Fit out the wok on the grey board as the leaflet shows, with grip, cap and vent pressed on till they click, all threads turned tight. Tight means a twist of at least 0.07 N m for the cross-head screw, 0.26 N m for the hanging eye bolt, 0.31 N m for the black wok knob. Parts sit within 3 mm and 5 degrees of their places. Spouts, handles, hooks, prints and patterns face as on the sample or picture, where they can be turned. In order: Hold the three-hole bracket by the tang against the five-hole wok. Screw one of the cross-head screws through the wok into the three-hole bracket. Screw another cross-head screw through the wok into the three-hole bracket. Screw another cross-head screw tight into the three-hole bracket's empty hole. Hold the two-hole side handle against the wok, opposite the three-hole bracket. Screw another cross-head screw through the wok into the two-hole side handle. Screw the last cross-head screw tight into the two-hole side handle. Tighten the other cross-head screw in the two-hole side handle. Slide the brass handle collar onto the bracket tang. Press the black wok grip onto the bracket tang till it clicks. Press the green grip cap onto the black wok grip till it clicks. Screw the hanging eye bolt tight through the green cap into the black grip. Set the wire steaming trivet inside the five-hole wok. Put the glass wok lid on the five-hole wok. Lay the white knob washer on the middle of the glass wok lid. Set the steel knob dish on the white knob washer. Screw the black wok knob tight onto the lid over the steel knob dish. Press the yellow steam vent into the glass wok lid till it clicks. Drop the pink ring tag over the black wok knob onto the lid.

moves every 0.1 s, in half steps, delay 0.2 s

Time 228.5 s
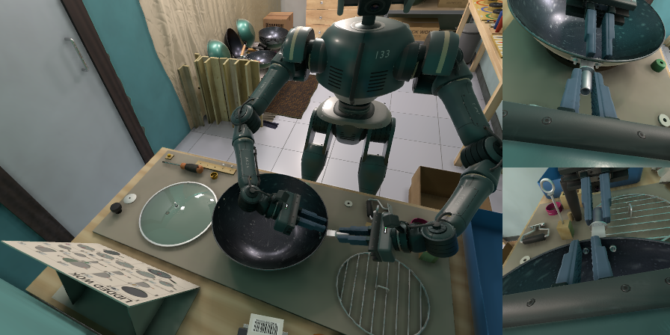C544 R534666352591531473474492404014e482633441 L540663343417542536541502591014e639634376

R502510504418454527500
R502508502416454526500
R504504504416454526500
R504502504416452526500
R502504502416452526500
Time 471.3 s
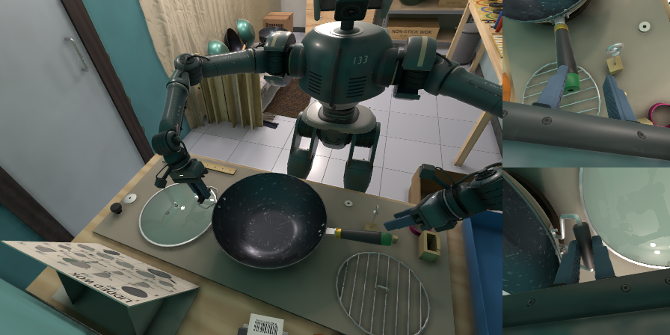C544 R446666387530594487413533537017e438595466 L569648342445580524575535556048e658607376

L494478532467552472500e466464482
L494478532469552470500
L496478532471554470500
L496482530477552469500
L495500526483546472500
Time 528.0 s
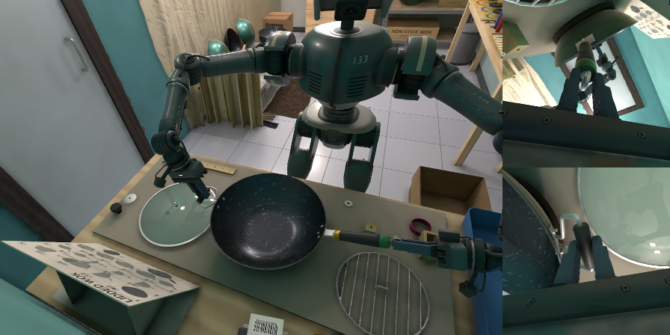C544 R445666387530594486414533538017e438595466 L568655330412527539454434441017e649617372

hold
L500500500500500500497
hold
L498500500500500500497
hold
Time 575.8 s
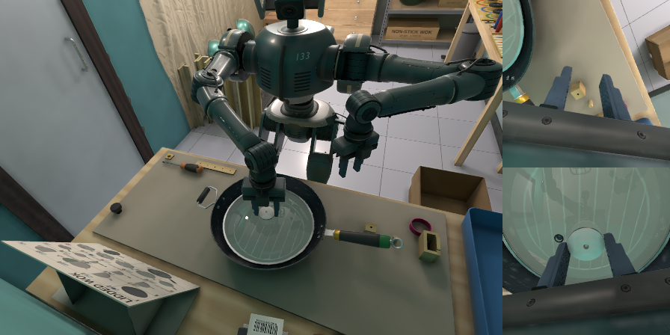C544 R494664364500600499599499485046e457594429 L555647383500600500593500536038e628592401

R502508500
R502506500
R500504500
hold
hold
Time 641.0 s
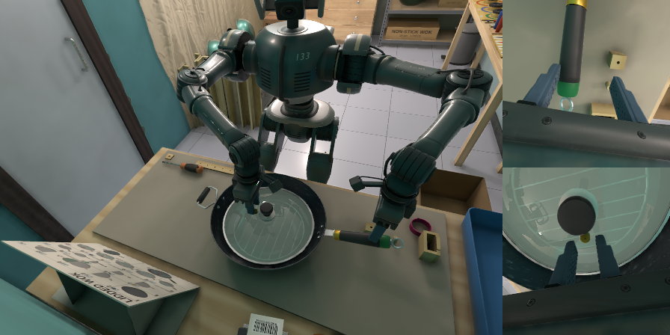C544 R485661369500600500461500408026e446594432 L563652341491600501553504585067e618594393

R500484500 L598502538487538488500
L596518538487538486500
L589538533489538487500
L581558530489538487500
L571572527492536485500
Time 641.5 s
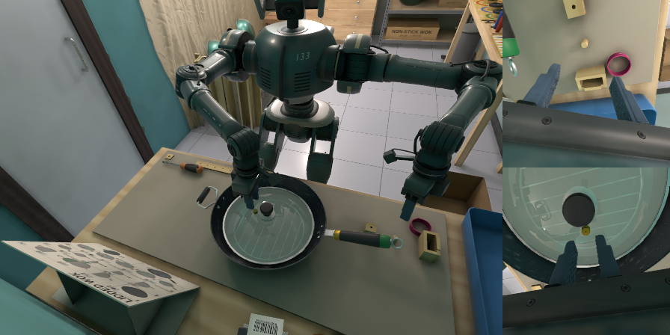C544 R485657369500600500461500408026e446591433 L589652351500599489579507561067e638598410

L561578525491532487500
L542576517493522489500
L525566509497512494500
L510550503500506498500
L502534500500502500500
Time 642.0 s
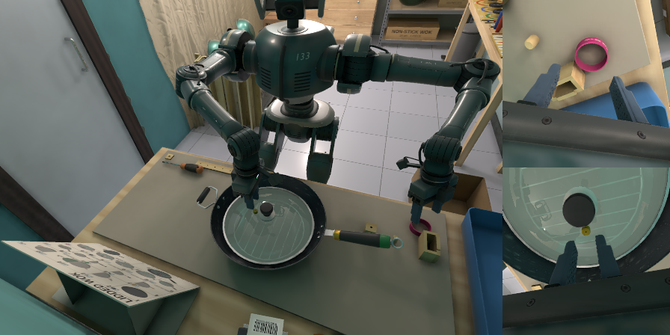C544 R485657369500600500461500408026e446591433 L604671357507598481593501538067e647604425

L498516500
hold
L500500500
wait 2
L502504498
L505508495
L505514493
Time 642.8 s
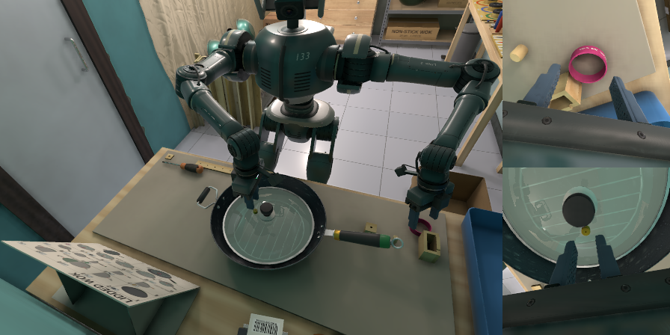C544 R485657369500600500461500408026e446591433 L605677357507598481593500536067e647604424

L505516495
L502518498
L500516500
L500514500
L500510498
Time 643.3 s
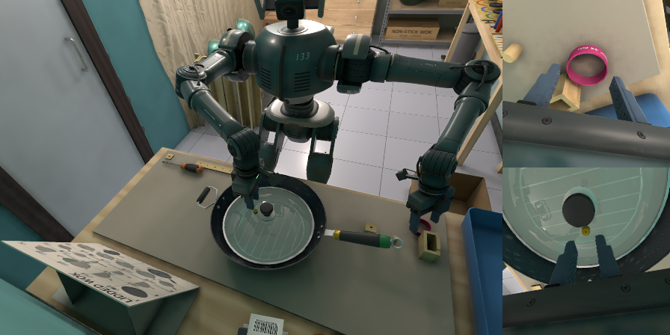C544 R485657369500600500461500408026e446591433 L606681356507598481593500536067e646604423

L500506500
hold
hold
hold
L500500500500500500497
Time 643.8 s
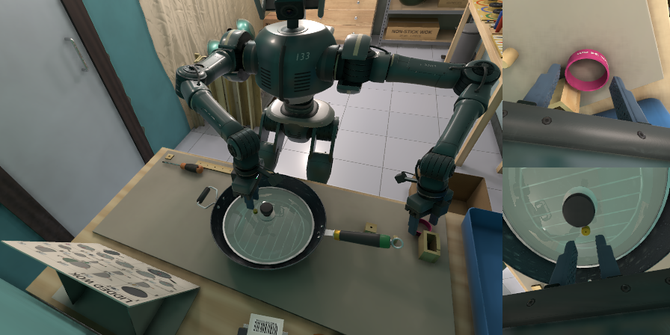C544 R485657369500600500461500408026e446591433 L606683356507598481593500536067e646605422

L500500500500500500496
hold
L500500500500500500497
hold
L500500500500500500497
hold
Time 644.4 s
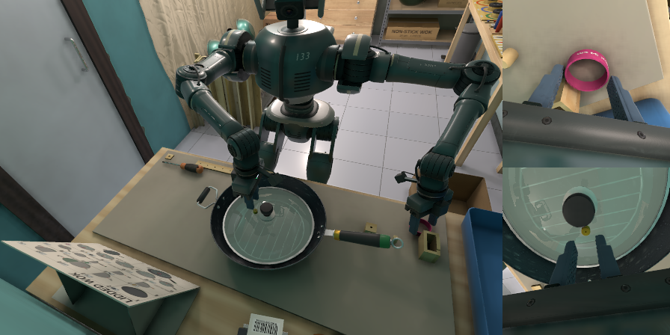C544 R485657369500600500461500408026e446591433 L606683356507598481593500536060e646605422

L500500500500500500497
hold
L500500500500500500497
hold
hold
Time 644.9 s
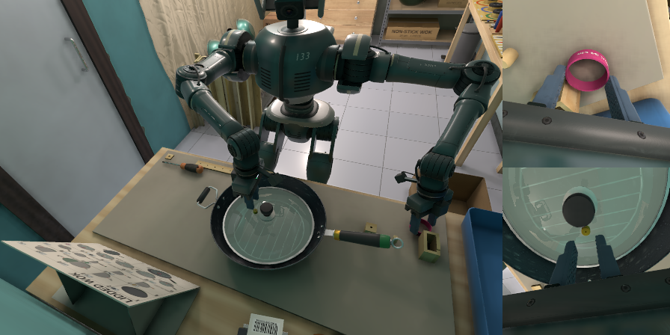C544 R485657369500600500461500408026e446591433 L606683356507598481593500536054e646605422

hold
hold
R486496518 L500488502
R469492541 L499474506
R448486564 L495458511
R438482579e413466558 L488450513
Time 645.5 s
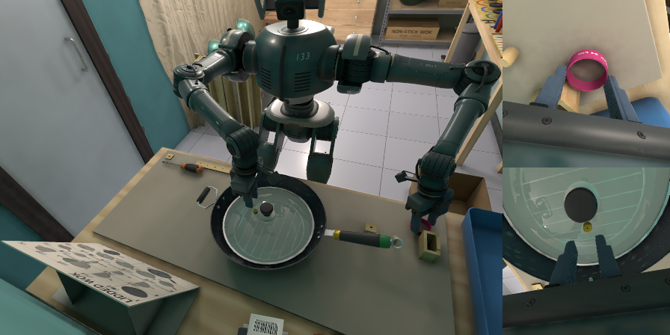C544 R483656372500600500461500408026e444590434 L606682356507598481593500536051e646604422

R431480589 L467444510500504500500
R428482594 L441444509500510500500
R427482594 L417452506500512500500
R429482592 L401460502502514500500
R431482591 L393468500502514500500
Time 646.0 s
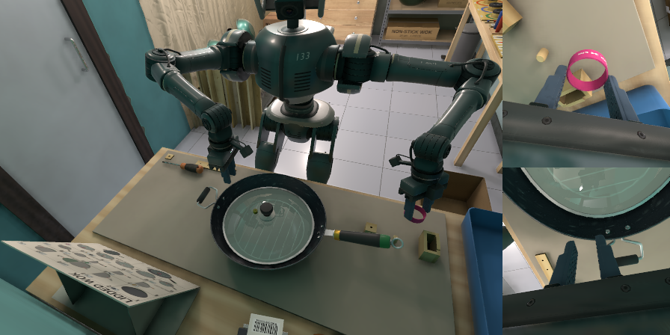C544 R466652394500600499461499408026e422583450 L597668359506598480595501532051e647604424

R433482587 L391472501500514500500
R443486572 L391476501500514500500e440464430
R459490554 L391478501500516500500e430458429
R476496529 L391476499500516500500
L391480501500514500500
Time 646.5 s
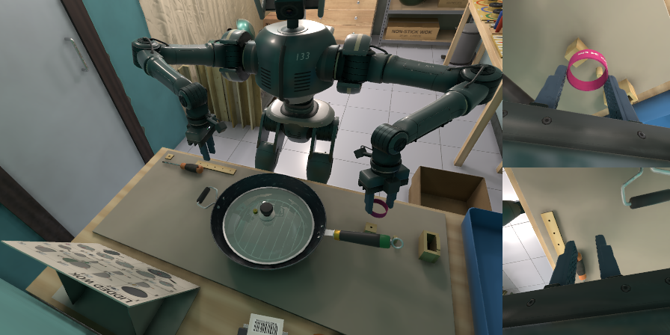C544 R450647415501600499461499408026e405581473 L568660360504598480598500519051e635599406

L391478501500514502500
L391478501500514502500
L389478501500516502500e408478457
L389478501500516500500e407474465
L389478501500514500500
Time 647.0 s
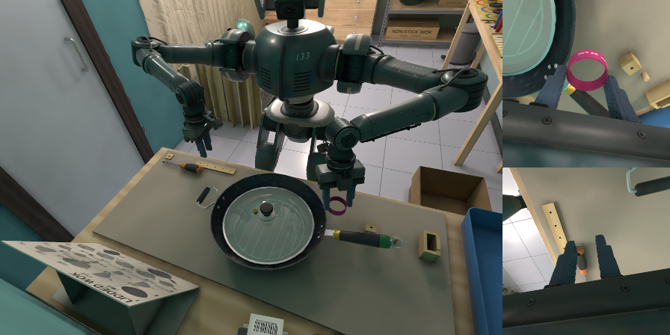C544 R448647418500600500461500408026e403582478 L539654360501598480600500506051e613592390

R500498500 L391478501500514502500
L391478501498516502500
L391478501498516502500
L393480502500514500500
L403484501500512500500
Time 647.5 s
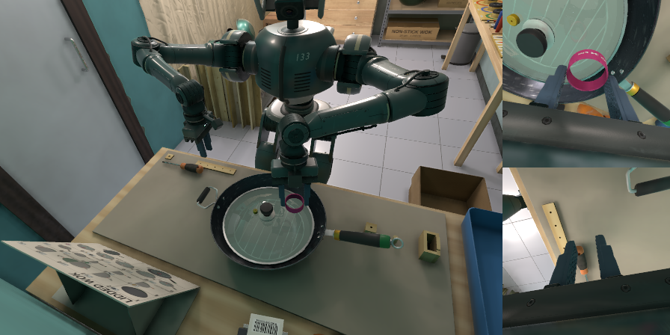C544 R448647417500600500461500408026e403582478 L509648361498598480600500491051e587587383

L441502501498508502500
L480520500
L500520500
L502508500500500500500
L500500500
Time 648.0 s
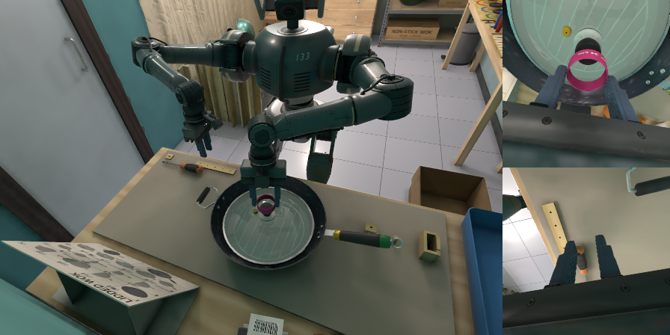C544 R448647418500600500461500408026e403582478 L493649361496598480599500484051e569588382

hold
hold
L500504504
L499508508500500502500
L499512510
L499514510498500502500
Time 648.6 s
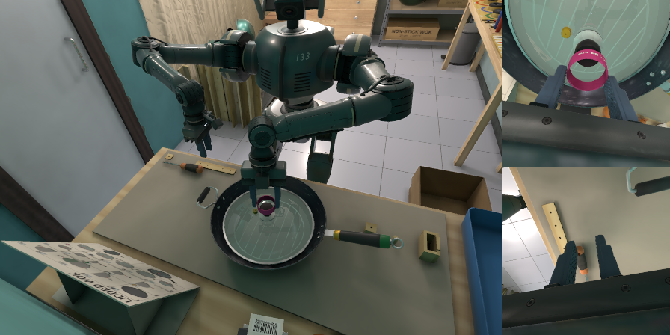C544 R448647418500600500461500408026e403582478 L493649362496598480599500484051e569588382

L499516506
L500516502
L500516500
L500518500
L500516500
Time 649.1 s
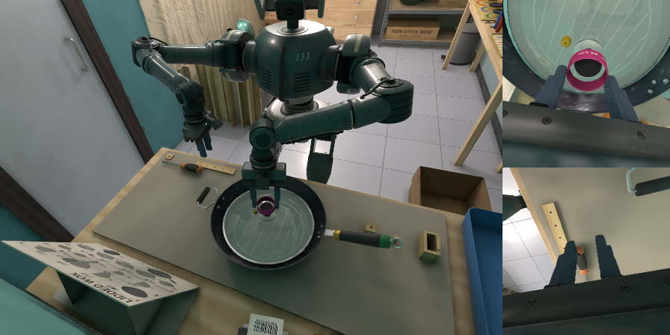C544 R448647418500600500461500408026e403582478 L493653364495598478599502484051e570590382

L500516500
L500516500
L500516500
L500516500
L500516500e498500500
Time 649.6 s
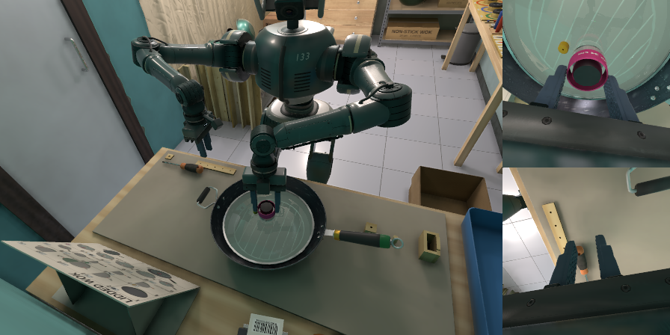C544 R448647418500600500461500408026e403582478 L493657363495598479599501484051e570592382

L500516500
L500514500
L500514500
L500510500
hold
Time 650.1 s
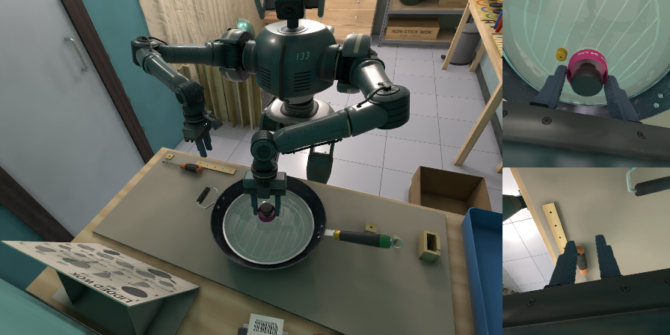C544 R448647418500600500461500408026e403581478 L493661364495598479599502484051e569593382

hold
hold
L500502500500500500512
hold
hold
hold
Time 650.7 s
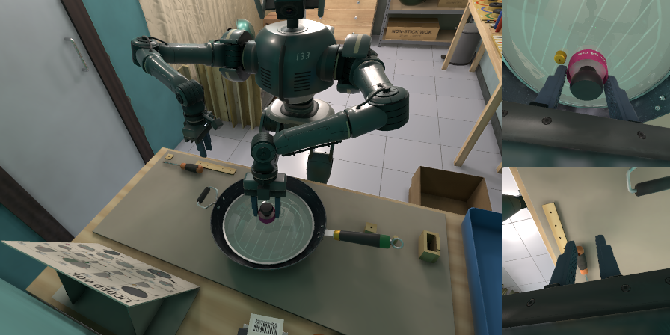C544 R448647418500600500461500408026e403581478 L493663364495598479599501484055e569594382

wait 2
L500492500
L500480500
L502464500
L502450502
L517442512
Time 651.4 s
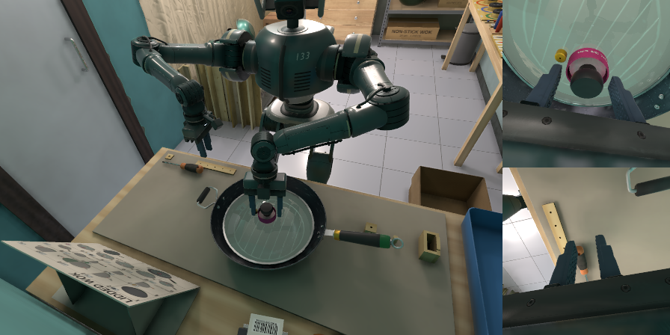C544 R448647418500600500461500408026e403581478 L493661364495598479599502484063e569593382

L541444529
L565450544
L582458556502500500500
L590462561502500500500
L590464561
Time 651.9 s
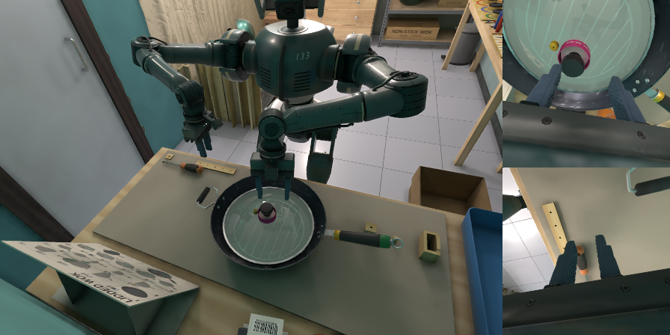C544 R448647418500600500461500408026e403582478 L501647369495597478599502484063e578586382

L578470555e576482521
L561476543
L541486529
L519494512
hold
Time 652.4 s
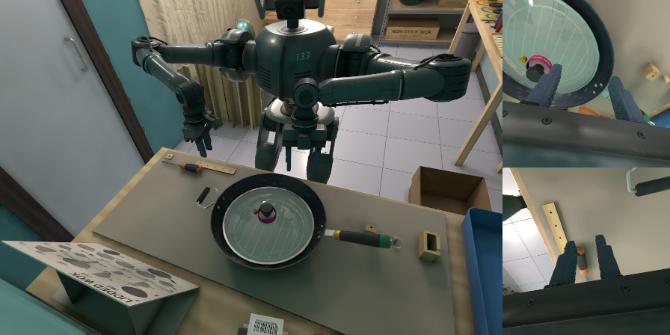C544 R448647418500600500461500408026e403582478 L522639384494597478599502484063e600581387

hold
hold
hold
hold
hold
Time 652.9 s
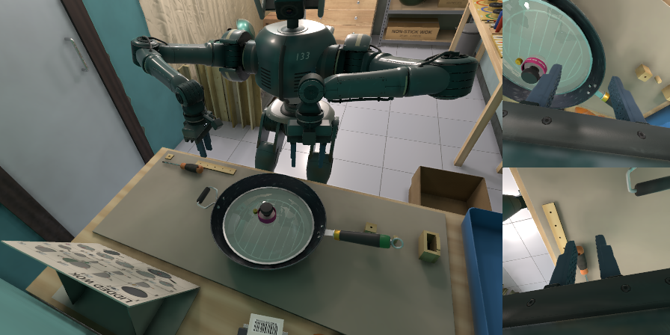C544 R448647418500600500461500408026e403582478 L524638385495598479599502484063e602581388

hold
hold
hold
hold
hold
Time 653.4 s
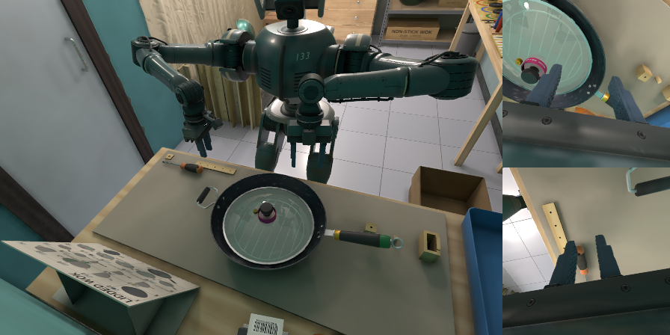C544 R448647418500600500461500408026e403582478 L524638385495598479599502484063e602581388

done
